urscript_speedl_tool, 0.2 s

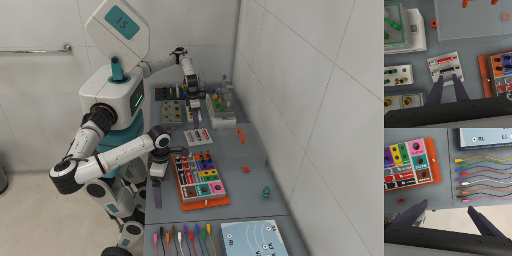R -95 826 750, 0 100 0, -13 0 -99, 128. L 41 888 1302, 11 99 1, 14 -1 -99, 29. Base. Camera 994, 1 58 82, 100 -2 0

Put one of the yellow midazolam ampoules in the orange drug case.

speedl(in_tool([0.000, 0.000, 0.000, 0.00, 0.00, 0.00]), a=5) # right
rq_move(0) # right
speedl(in_tool([0.000, -0.222, 0.013, -0.01, 0.06, 0.08]), a=5) # left
rq_move(197) # left
set_base([0.000, 0.000, 0.00])
